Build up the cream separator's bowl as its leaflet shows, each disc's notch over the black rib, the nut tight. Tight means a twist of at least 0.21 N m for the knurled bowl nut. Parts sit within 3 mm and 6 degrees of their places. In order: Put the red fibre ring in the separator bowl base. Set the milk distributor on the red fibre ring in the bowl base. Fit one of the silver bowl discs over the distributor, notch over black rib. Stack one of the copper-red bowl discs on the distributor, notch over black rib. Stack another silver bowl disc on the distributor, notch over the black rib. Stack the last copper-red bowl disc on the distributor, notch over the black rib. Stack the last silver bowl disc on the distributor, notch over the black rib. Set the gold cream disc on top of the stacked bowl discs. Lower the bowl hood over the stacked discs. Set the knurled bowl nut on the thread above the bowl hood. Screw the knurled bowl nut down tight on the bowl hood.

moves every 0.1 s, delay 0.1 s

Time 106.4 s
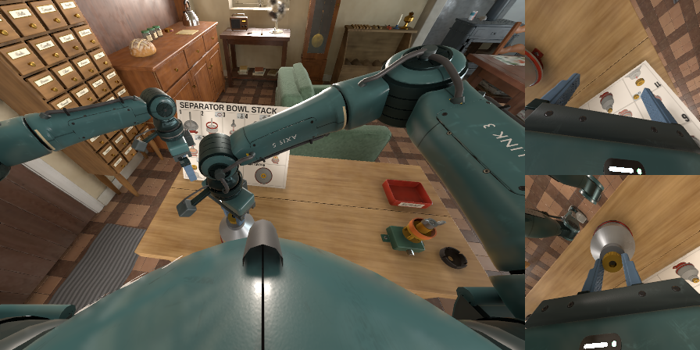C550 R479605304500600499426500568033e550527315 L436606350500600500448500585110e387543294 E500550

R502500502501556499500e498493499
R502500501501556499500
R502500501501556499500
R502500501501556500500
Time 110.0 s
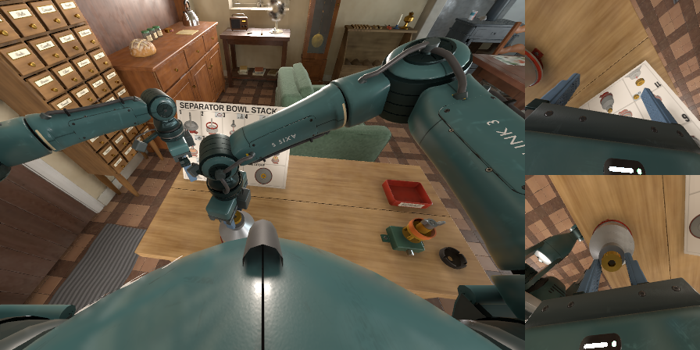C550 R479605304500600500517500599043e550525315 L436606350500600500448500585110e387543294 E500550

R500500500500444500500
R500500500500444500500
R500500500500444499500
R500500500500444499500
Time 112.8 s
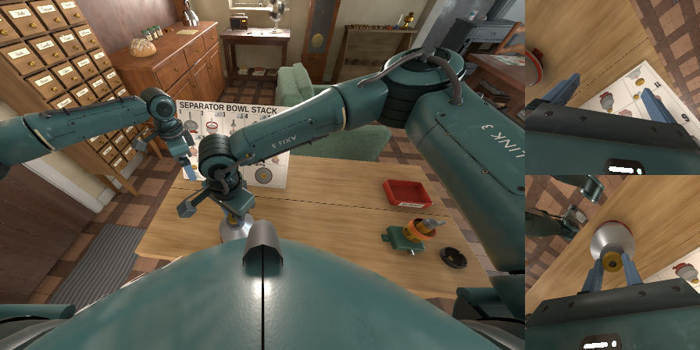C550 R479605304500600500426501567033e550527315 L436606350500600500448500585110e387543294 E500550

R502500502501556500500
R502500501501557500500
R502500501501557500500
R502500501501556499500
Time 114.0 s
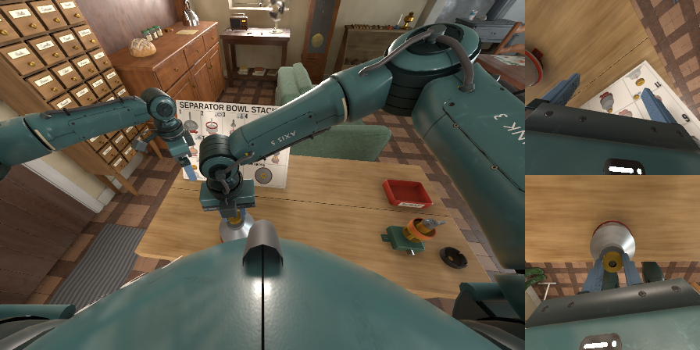C550 R479605304500600500600500500033e548521314 L436606350500600500448500585110e387543294 E500550

R501500500500555500500
R501500500500554500500e496491498
R500500500500544500500
R500500501500533500500
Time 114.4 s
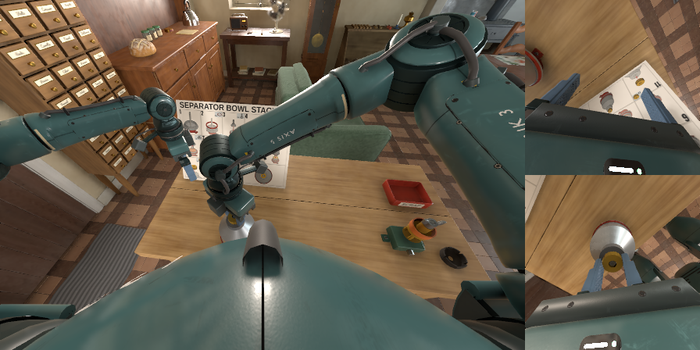C550 R479605304500600500571500429033e547519313 L436606350500600500448500585110e387543294 E500550

R500500501500518500500
R500500501500507500500
hold
hold
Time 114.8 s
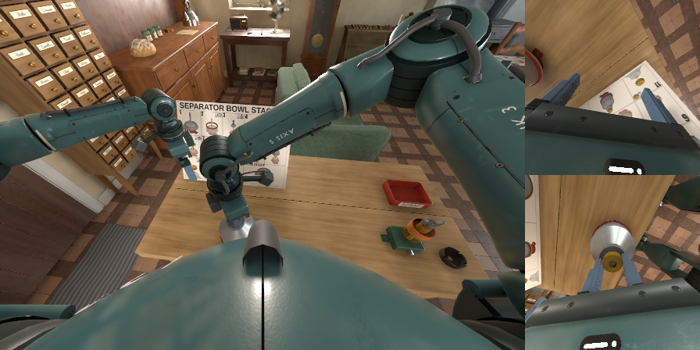C550 R479606304500600500545500411033e547518313 L436606350500600500448500585110e387543294 E500550

R500500501500488500510
R500500501500476500509
R500500500500462500500
R500500499500451500500
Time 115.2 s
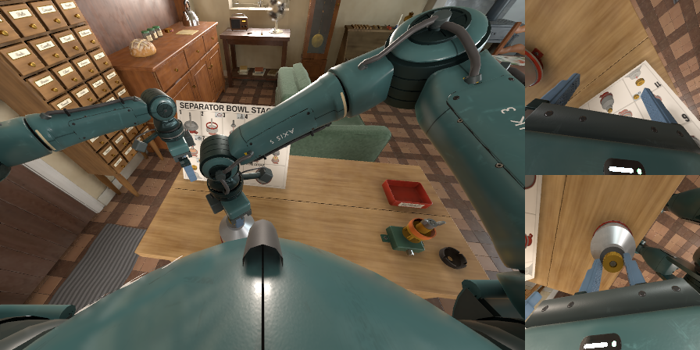C550 R479606304500600500559500419043e547519313 L436606350500600500448500585110e387543294 E500550

R500500499500445499500
R500500500500445499500
R500500500500445500500
R500500500500444500500
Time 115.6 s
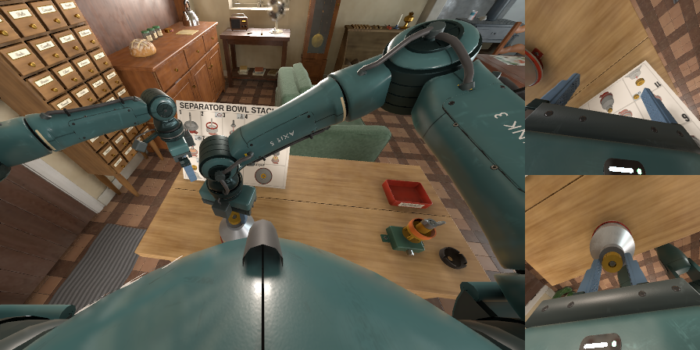C550 R479606304501600500598499480042e548521314 L436606350500600500448500585110e387543294 E500550

R500500500500444500500
R500500500500445500500
R500500500499445500500
R500500500499445499500
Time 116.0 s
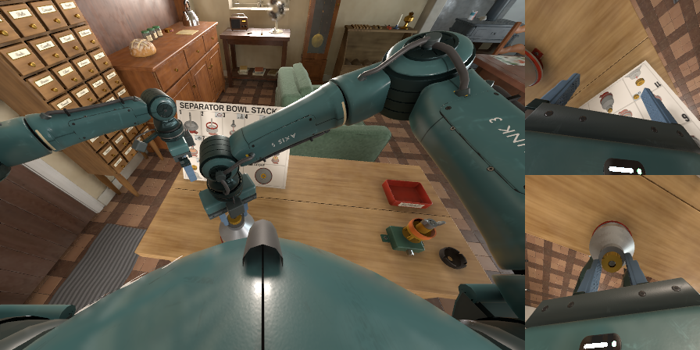C550 R479606304500600501582499557042e549524314 L436606350500600500448500585110e387543294 E500550

R500500500500444500500
R500500500500444500500
R501500500500444500500
R500500500500445500500
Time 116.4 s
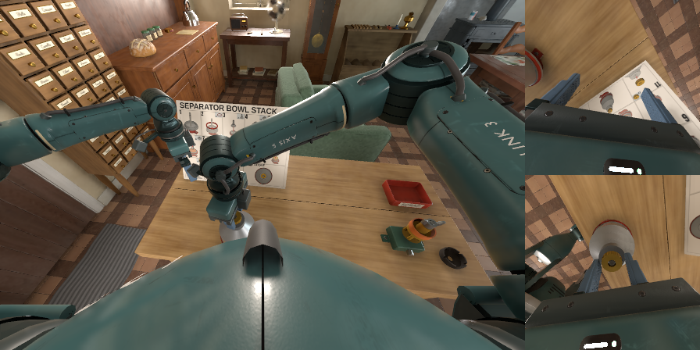C550 R479606304500600500516500599042e550526315 L436606350500600500448500585110e387543294 E500550

R500500500500445500500e501500500
R500500500500445500500
R500500500500444499500
R500500500500444499500
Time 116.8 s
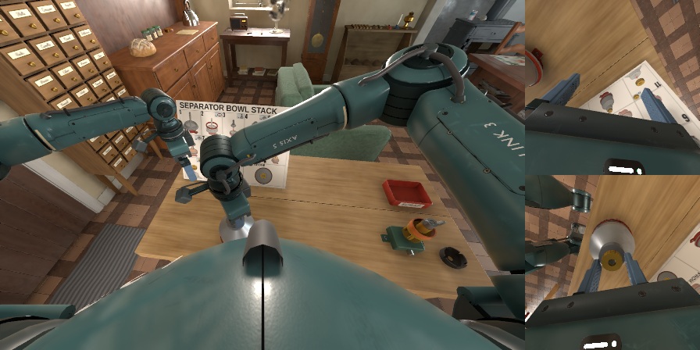C550 R479605304500600500441500581042e550526315 L436606350500600500448500585110e387543294 E500550

R500500500499444500500
R500500500499445500500
R500500500500445500500
R500500500500445500500
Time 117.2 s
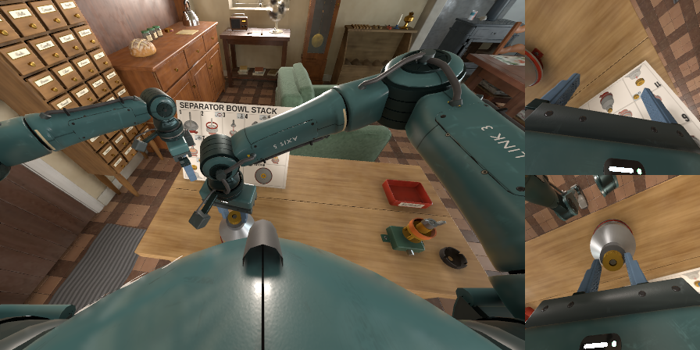C550 R479605304500600500401500514042e551528315 L436606350500600500448500585110e387543294 E500550

R500500500500444500500
R500500500500444499500
R500500500500445499500
R500500500500447500500
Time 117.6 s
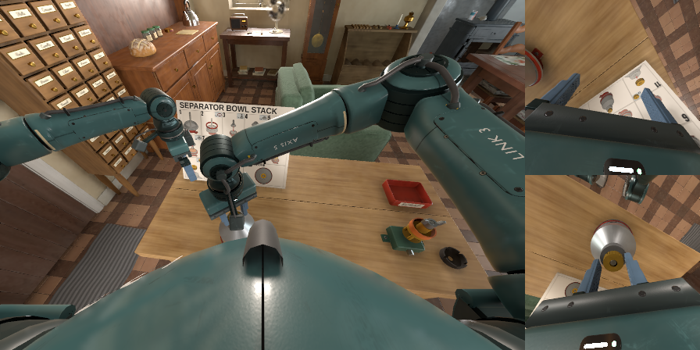C550 R479605304500600500421501439042e551529315 L436606350500600500448500585110e387543294 E500550

R500500500499455500500e501499500
R500500500500469500481
R500500500500494500500
R500500500500517500500
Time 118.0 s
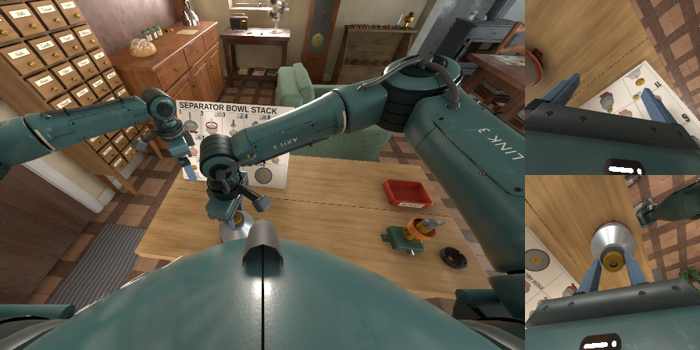C550 R479605304500600500472500404039e551529315 L436606350500600500448500585110e387543294 E500550

R500500501500538500500
R500500502500551500500
R500500502500557500500
R500500502501558500500e500496500
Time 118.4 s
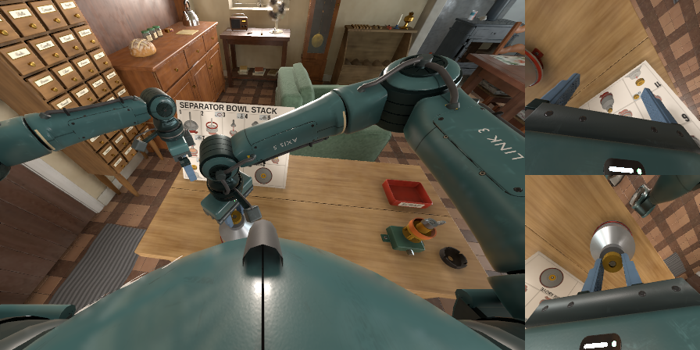C550 R479605304500600500434500425033e551529315 L436606350500600500448500585110e387543294 E500550

R500500502501558500500
R501500502501559500500
R501500502501558500500e498495499
R501500502501559500500
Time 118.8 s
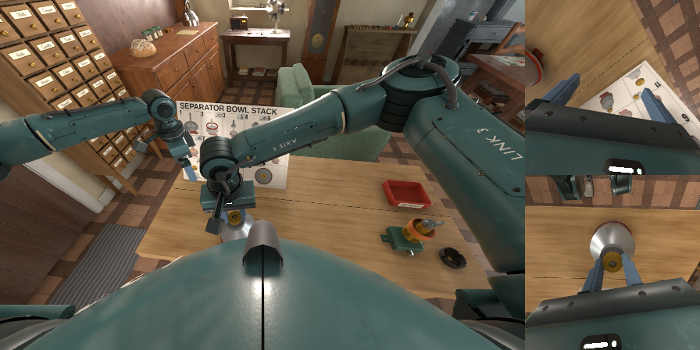C550 R479606304500600500400500497033e551529315 L436607350500600500448500585110e387543294 E500550

R501500502501558500500
R501500502501559500500
R502500502501558500500
R502500502501558500500e498494499
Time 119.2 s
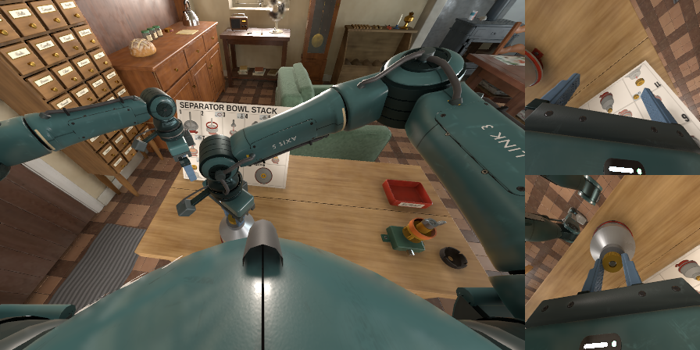C550 R479605304500600500430500571033e550527315 L436606350500600500448500585110e387543294 E500550

R502500502501558499500
R502500502501558499500
R502500501501558500500
R502500501501558500500
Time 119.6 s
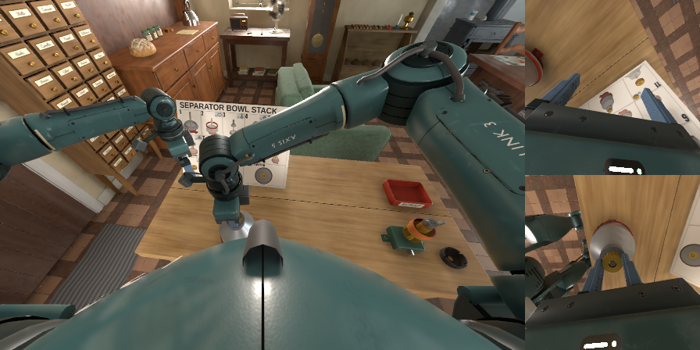C550 R479606304500600500504500600033e549526315 L436606350500600500448500585110e387543294 E500550

R502500501500559499500e498493499
R502500501500559499500
R502500500500558499500
R502500500500558500500
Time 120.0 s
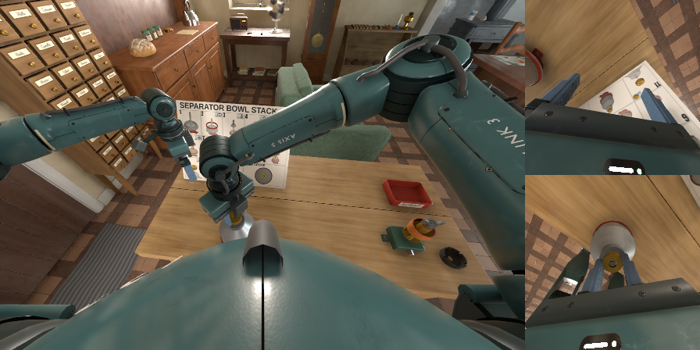C550 R479606304500600500577500564033e549524314 L436606350500600500448500585110e387543294 E500550

R501500500500559500500
R501500501500557499500
R501500501500547499500
R501500501500534500500e497492498
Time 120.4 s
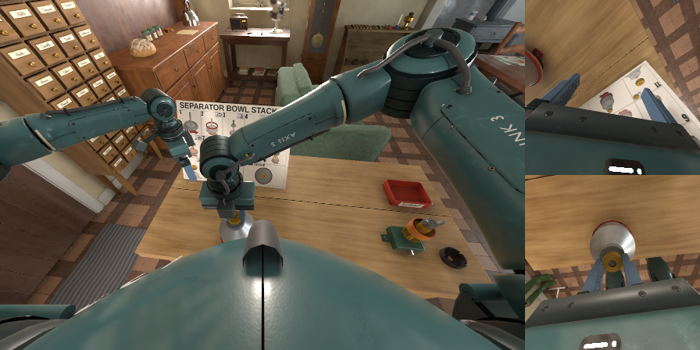C550 R479606304500600500599500489034e548523314 L436606350500600500448500585110e387543294 E500550

R501500500500519500500
hold
R500500499
hold
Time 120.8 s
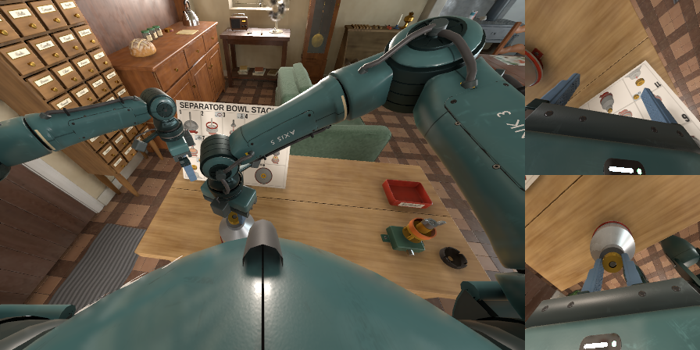C550 R479606304500600500591500458033e548520314 L436606350500600500448500585110e387543294 E500550

R500500499500502500500
R500500499500510500500
R500500500500517500500
R500500500500513500500
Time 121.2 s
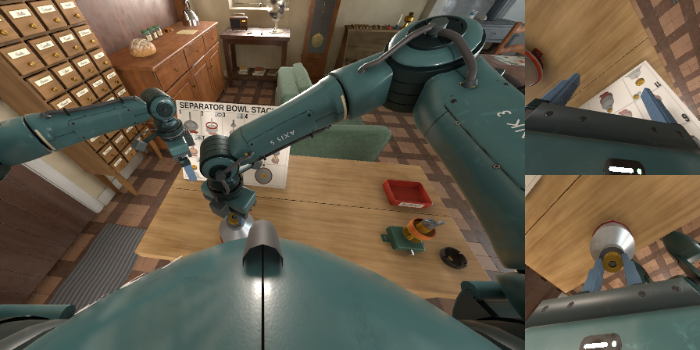C550 R479606304500600500587500450033e547520314 L436606350500600500448500585110e387543294 E500550

hold
hold
R501500501500511500500
R501500501500519500500
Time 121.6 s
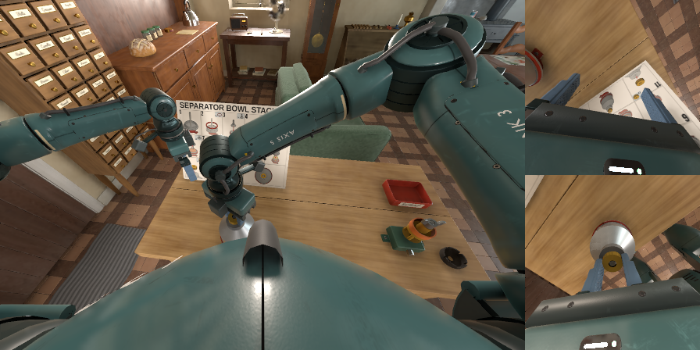C550 R479606304500600500582500443033e547520313 L436606350500600500448500585110e387543294 E500550

R500500500500516500500
hold
hold
hold
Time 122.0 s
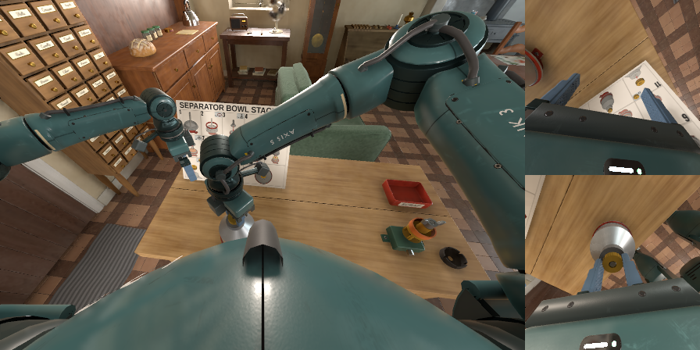C550 R479606304500600500571500430033e547519313 L436606350500600500448500585110e387543294 E500550

hold
R500500500500501500517
hold
hold
hold
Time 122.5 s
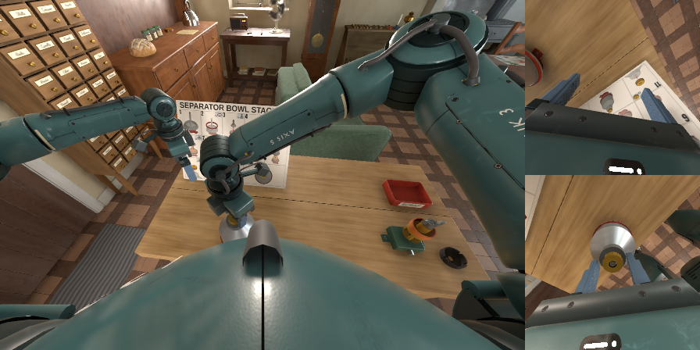C550 R479606304500600500571500429051e547519313 L436606350500600500448500585110e387543294 E500550

R500499500
R501493500
R505486500
R518478501
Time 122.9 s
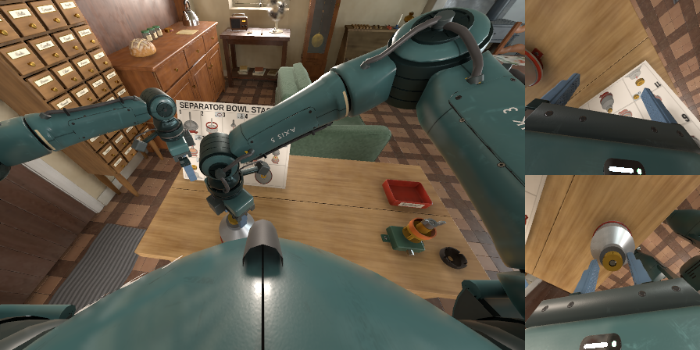C550 R480604304500600500570500429050e548519313 L436606350500600500448500585110e387543294 E500550

R534472502500499500540
R548474503500500500540
R556479504500500500540
R557483504500500500540
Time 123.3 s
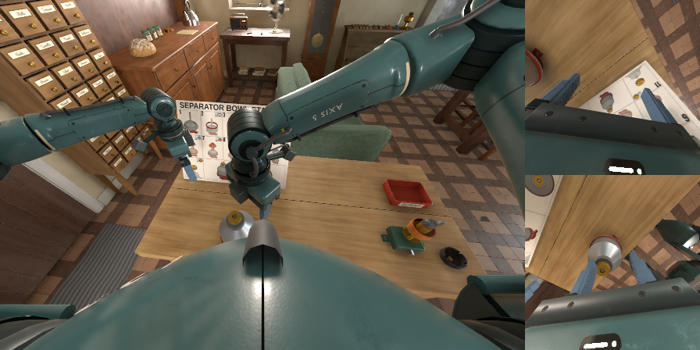C550 R495593305500600500571500429063e562512311 L436606350500600500448500585110e387543294 E500550

R554484503500500500540
R542488502499500499533
R527492501
R512497501
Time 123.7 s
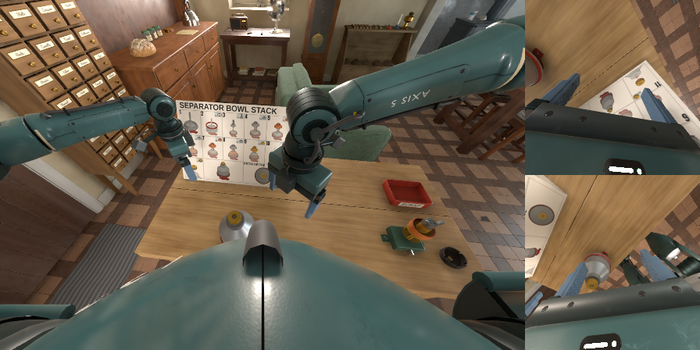C550 R515587306500600500571500429099e585509304 L436606350500600500448500585110e387543294 E500550

hold
hold
hold
R500500500
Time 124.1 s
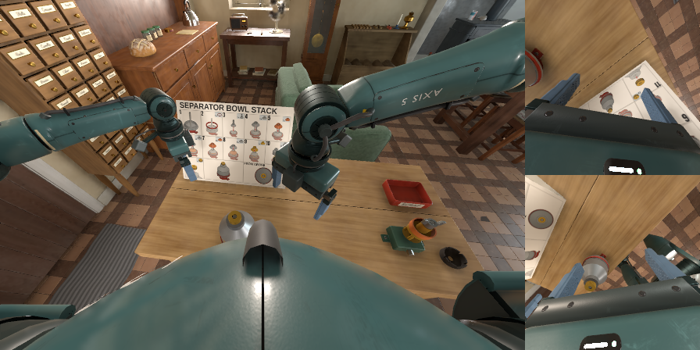C550 R517587307500600500571500429110e588508302 L436606350500600500448500585110e387543294 E500550

hold
hold
hold
hold
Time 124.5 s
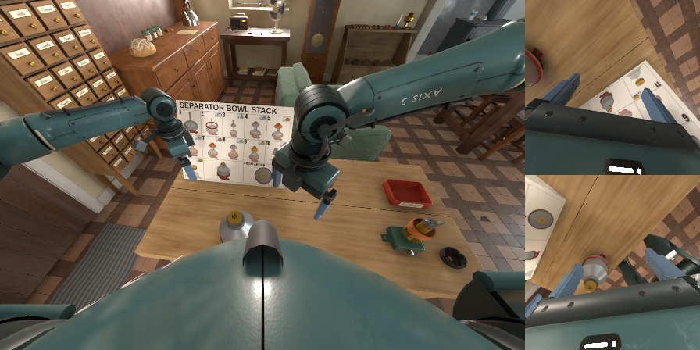C550 R517587307500600500571499429110e588508302 L436606350500600500448500585110e387543294 E500550

hold
hold
hold
hold
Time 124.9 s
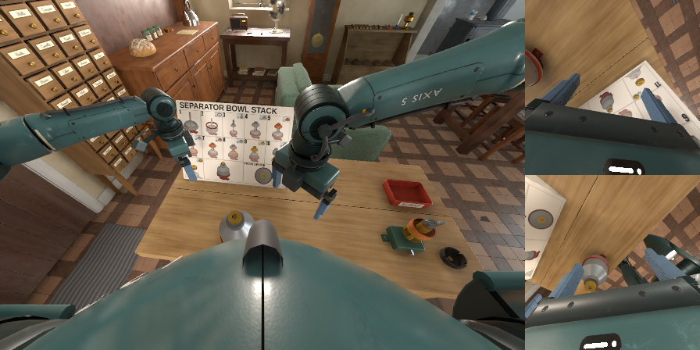C550 R517587307500600500571500429110e588508302 L436606350500600500448500585110e387543294 E500550

done
